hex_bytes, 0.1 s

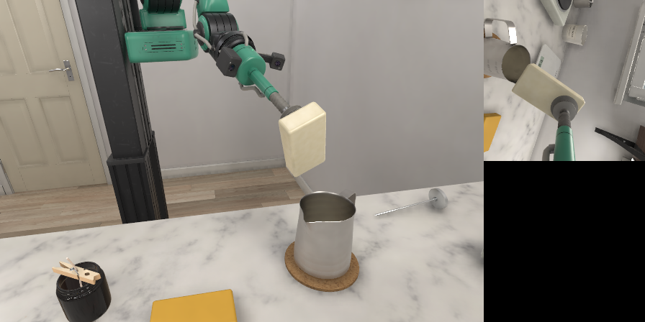R 69 114 366, 42 40 -82, 42 -88 -21, 0. Camera 360, -1 42 91, 100 3 0

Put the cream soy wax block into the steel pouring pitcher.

84D83983679580B733FFF
